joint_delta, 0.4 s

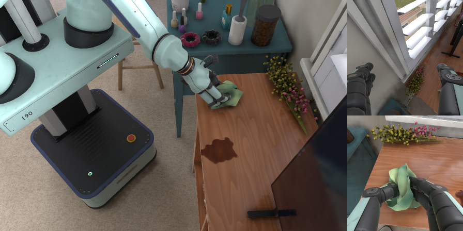R joints -64 67 -25 101 143 15 -54, 547 311 795, 44 49 -75, 74 -67 0, 6, tips 0 -14 176, 15 14 178, -15 15 178. L joints 4 -9 -22 116 19 17 20, 577 510 1156, 83 7 -56, -4 -98 -19, 152, tips 0 92 177, 15 -91 178, -15 -91 178. Torso joints 445. Camera 821 -190 1484, -40 39 -83, 73 68 -2

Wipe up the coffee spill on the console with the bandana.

R508457505518485472513494t500509496i500490496m500489496
